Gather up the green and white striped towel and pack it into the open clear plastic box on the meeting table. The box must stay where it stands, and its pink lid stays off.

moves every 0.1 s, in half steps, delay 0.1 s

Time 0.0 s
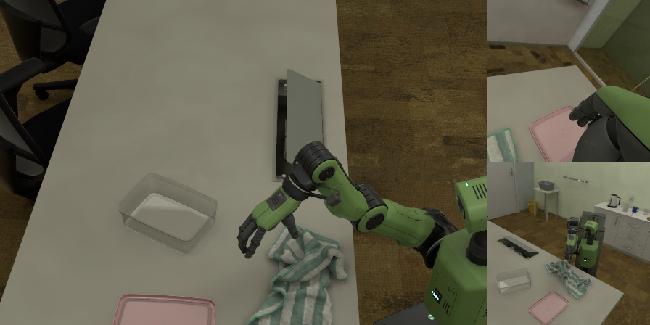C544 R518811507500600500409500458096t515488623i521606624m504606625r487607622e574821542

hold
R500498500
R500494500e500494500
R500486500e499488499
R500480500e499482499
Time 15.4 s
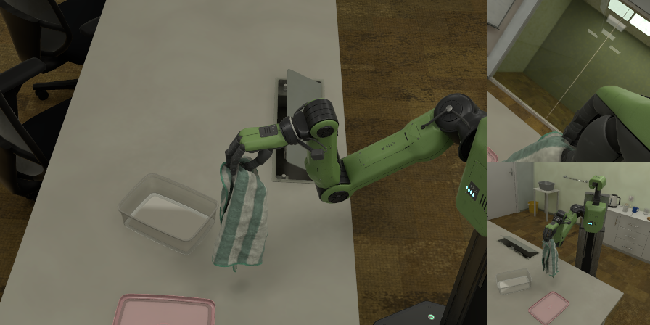C544 R500792545456590497411456490003t515540623i521558626m505558626r488550622e560827570

hold
hold
hold
hold
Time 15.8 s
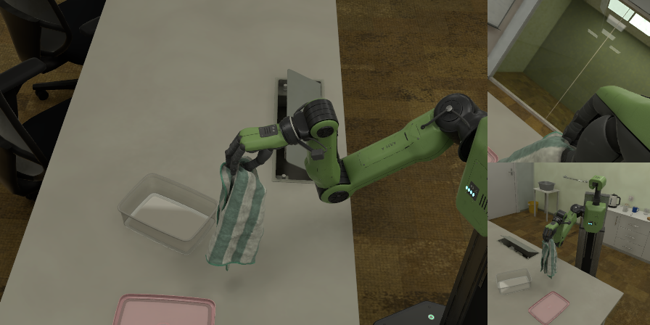C544 R500792545456590497411456490003t515540623i521558626m505558626r488550622e560827570

hold
hold
hold
hold
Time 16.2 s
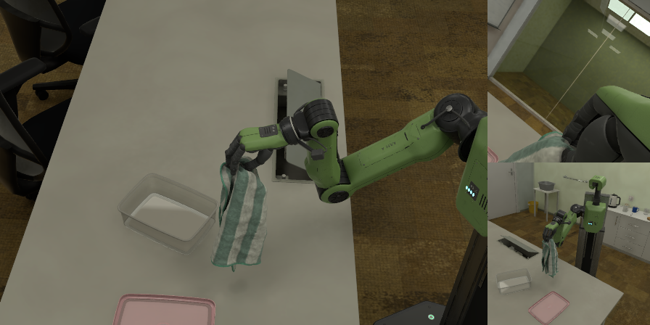C544 R500792545456590497411456490003t515540623i521558626m505558626r488550622e560827570

hold
hold
hold
hold
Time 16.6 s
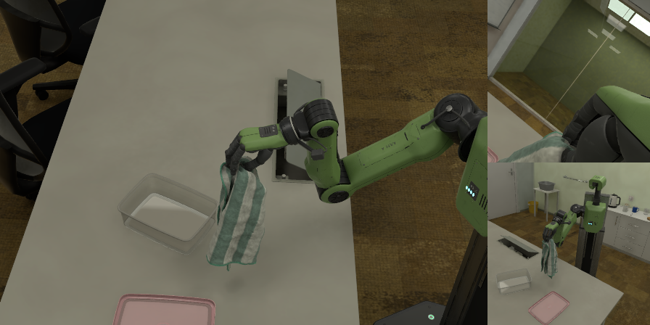C544 R500792545456590497411456490003t515540623i521558626m505558626r488550622e560827570

hold
hold
hold
hold
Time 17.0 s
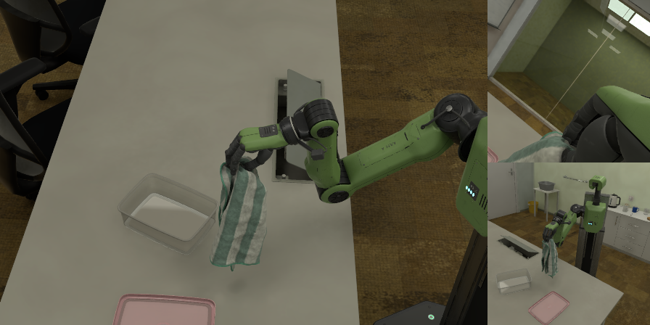C544 R500792545456590497411456490003t515540623i521558626m505558626r488550622e560827570

hold
hold
hold
R485482513500504503500
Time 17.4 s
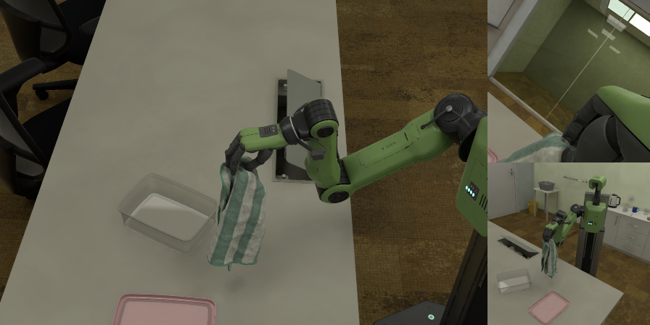C544 R500792545456590497411456490003t515540623i521558626m505558626r488550622e560827570

R467464526502508504500
R449452542502512504500
R435452554500516503500
R424464563497518500500
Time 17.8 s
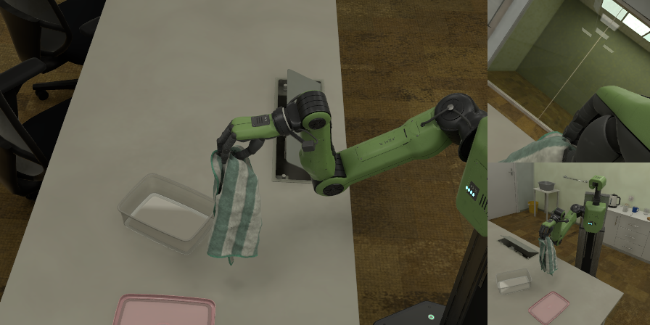C544 R493785550454589500411454494003t515540623i521558626m505558626r488550622e556821573

R419478567497518497500
R418488568498518496500
R417494570497516497500
R417498570494516500500
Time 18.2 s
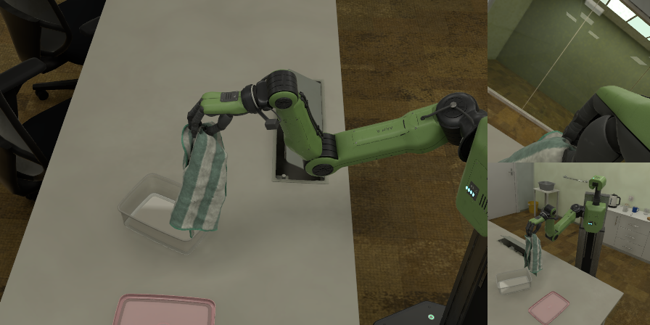C544 R475780564457590504410456507003t514540623i521557626m505558626r488550622e550810579

R418502571493514502500
R424518565493514499500
R432538557493512496500
R451562539494508489500
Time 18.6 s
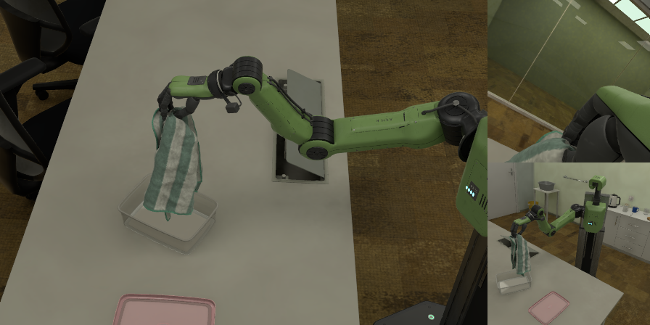C544 R458781579459591505411459519003t514540623i521557626m505558626r488550622e548801584

R472578523495506482500
R486588512497504477500
R494588503498504476500
R497590500497504477500
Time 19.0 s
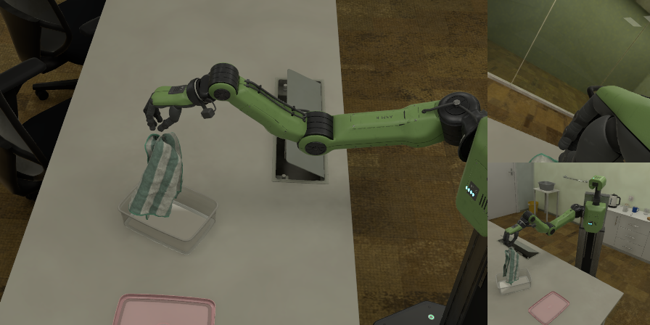C544 R450797585471596503408471525003t514540623i521557626m505558626r488550622e547799584

R497590500497502480500
R497590500498502482500
R499586499498502484500
R500572500498502490500
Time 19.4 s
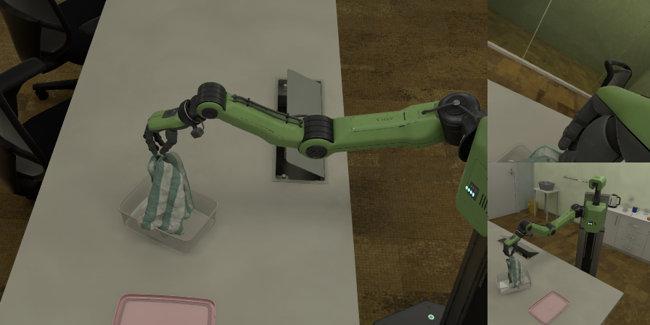C544 R450817585487599502405487528003t514539623i521556625m506558626r488550622e548801583

R500554500500500494500
R501530501500500497500
hold
hold
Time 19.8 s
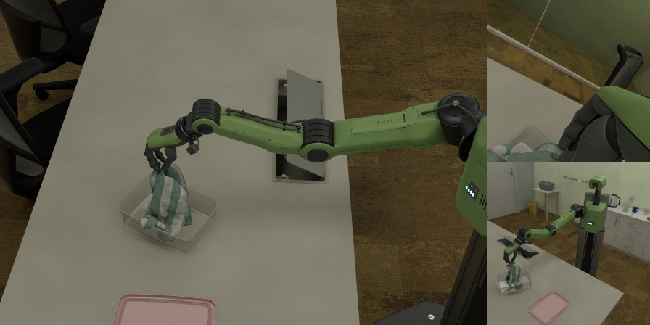C544 R450829585492600502404492528003t514539623i521556625m506558626r488550622e548803582

hold
hold
hold
hold
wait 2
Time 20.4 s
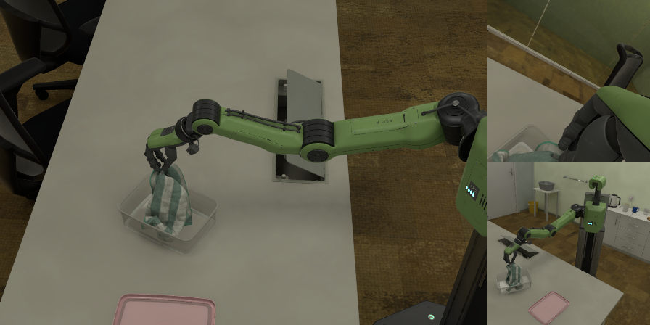C544 R450829585492600502405492529003t514539623i521556625m506558626r488550622e548803582

hold
hold
hold
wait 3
R500520500500500497500
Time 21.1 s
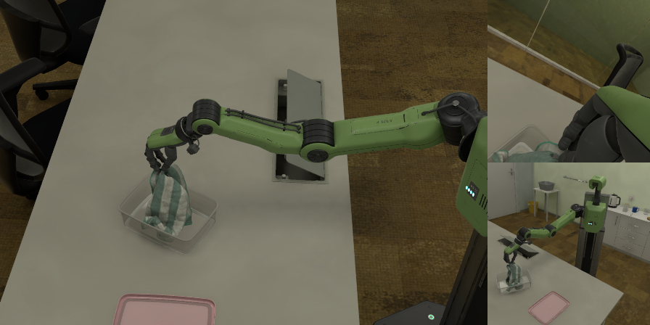C544 R450829585492600502405492529003t514539623i521556625m506558626r488550622e548803582

R500542500
R497556500500500497500
R497562500500500497500
R500564500
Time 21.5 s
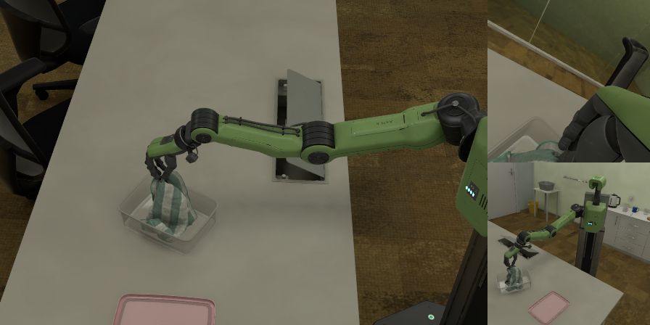C544 R450839585494600501404494529003t514539623i521556625m506558626r488550622e549805582

R500564500
R500562500501498501500
R500562500500498503500
R499564501500498506500
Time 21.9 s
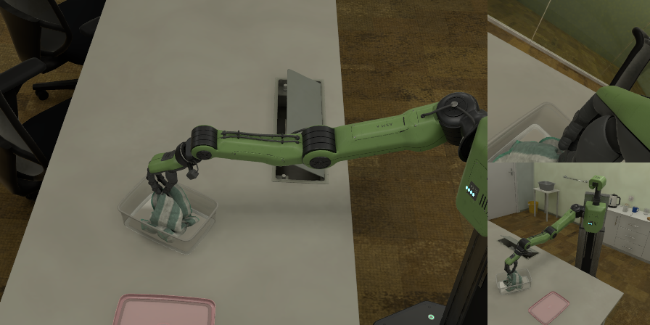C544 R450853585494600502404494528003t514539623i521556625m505558626r488550622e550808581

R499562501499498507500
R500564500500498508500
R500562500500496511500
R501556501500496511500
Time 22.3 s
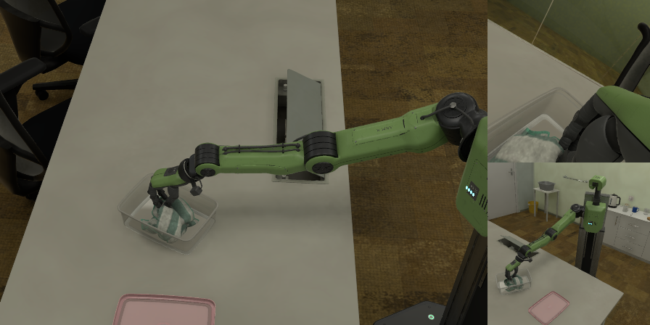C544 R449867585488599502404488526003t514539623i521556625m505558626r488550622e551812581

R503544500499496510500
R501528499500498506500
hold
hold
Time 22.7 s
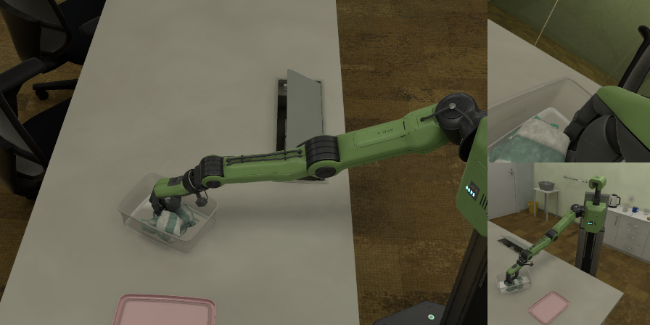C544 R449874585482598501405482524003t514539623i521556625m505558626r488550622e553815581

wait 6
Rt506536481
Rt505526488i499484493m499491495r500504500
Rt503505497i500499498m499501498r500508500
Rt502489501i500509500m499508499r500518501
Rt502486501i500510500m499509499r500515500
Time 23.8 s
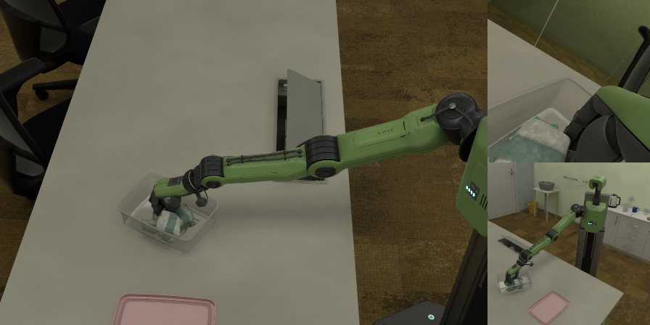C544 R449874585482598501405482524004t514539623i521558625m504559626r488554622e553815581

Rt501485502i500510500m499508500r500510499
Rt501487501m500503500r500503499
Rt500489501i500501500r500500499
R503500500m500499500r500499500
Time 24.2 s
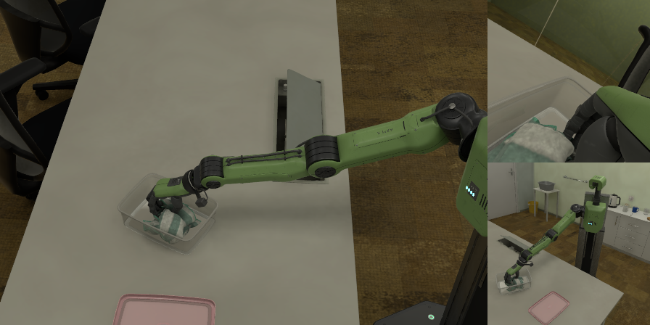C544 R449874585482598501405482524025t515528624i521569625m504568625r487569622e553815581

R501482501501502496500t500503500i500499500r500496500
R499460501503502491500t500508499i500498499
R497442500503502491500t500504500i500502500m500502500r500501500
R499428499501502493500t500493500i500508500m500508500r500510500
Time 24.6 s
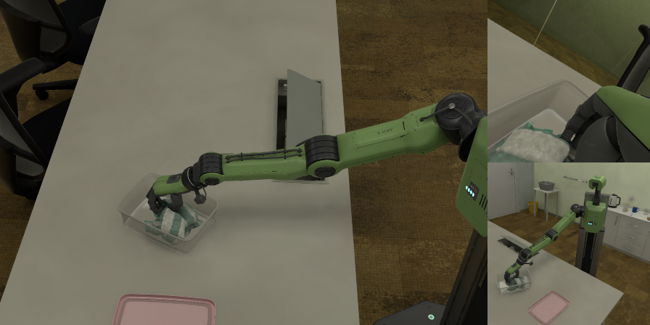C544 R449872586484599502404484524027t516525624i521568625m504568625r487566622e553815581

R503418500503502494500t499485501i500513501m500512500r500515500
R506412500503502491500t500493500i500503500m500503500r500505500
R518410498503502486500t500490500i500507500m500507500r500508500
R531410496502504483500t500486500i500513500m500513500r500513500
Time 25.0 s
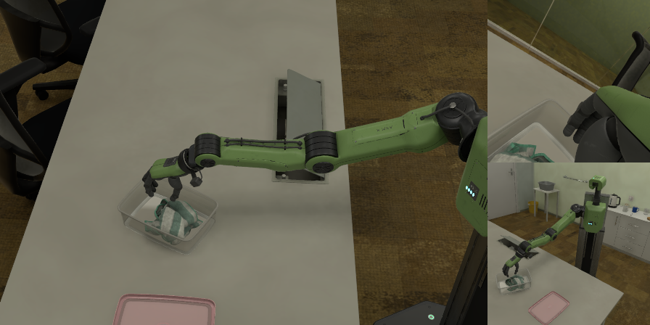C544 R450853585491599504404490526044t515518624i521577625m504577625r487577622e551812582

R540412496501504482500t500478500i500522500m500522500r500522500
R540416496501502482500t500476499i500524499m500525500r500524500
R532434498500502486500t500483499r500514500
R525452499498502490500r500509499
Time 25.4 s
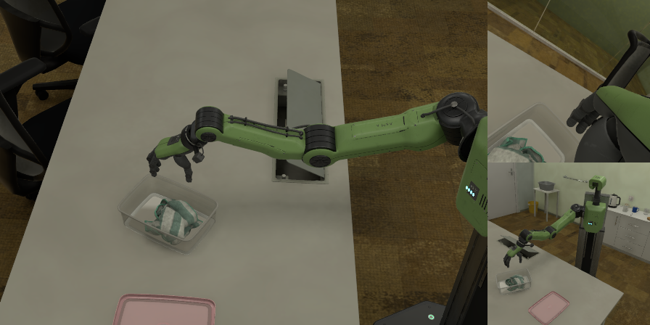C544 R458834585503600505404502528086t515497624i521599626m504598626r487598622e550807583

R514476500
R504492501500500497500
R500500500
hold
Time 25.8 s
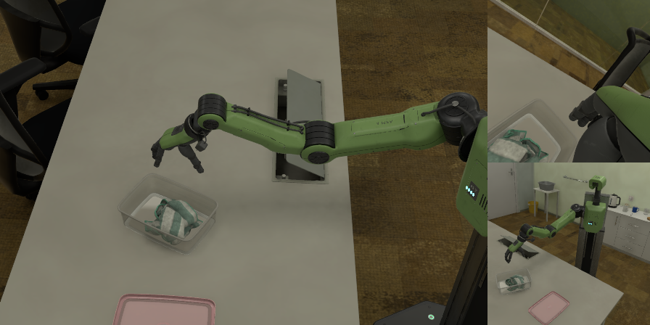C544 R461828585508600505404507529096t515488623i521605624m504606625r487607621e549805583

hold
hold
hold
R500500500
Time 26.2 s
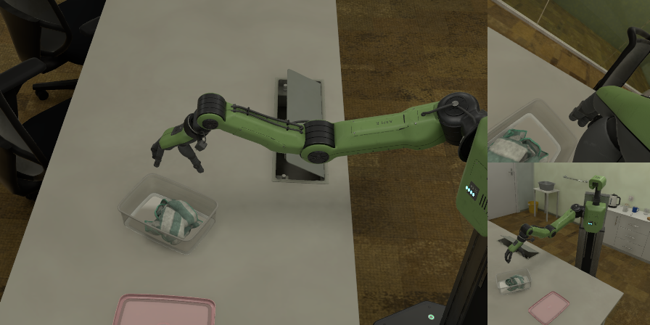C544 R461828585508600504404507529096t515488623i521605624m504606625r487607621e549805583

hold
hold
hold
hold
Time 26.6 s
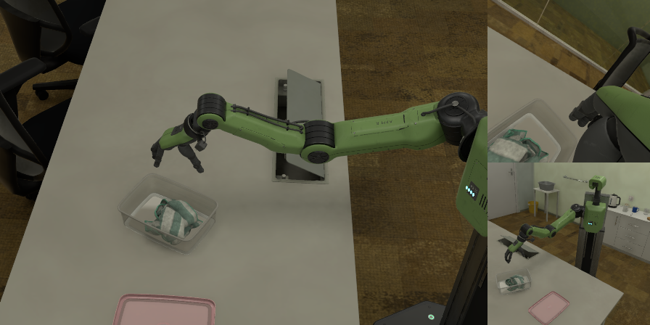C544 R461828585508600504404507529096t515488623i521605624m504606625r487607621e549805583

done
